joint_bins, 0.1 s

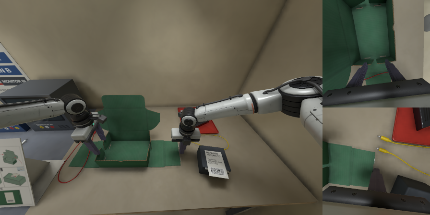R joints 94 36 -123 100 89 -60 73, 443 -184 15, 0 0 -100, -17 -99 0, 0. L joints 98 40 -113 90 96 -71 -51, 508 229 90, 2 0 -100, -99 15 -2, 67. Torso joints 391. Base. Camera 152 -16 572, 77 -14 -62, -18 -98 0

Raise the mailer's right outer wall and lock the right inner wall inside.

127 126 128 127 128 128 128 0 128 128 128 128 128 128 128 135 128 128 128 128
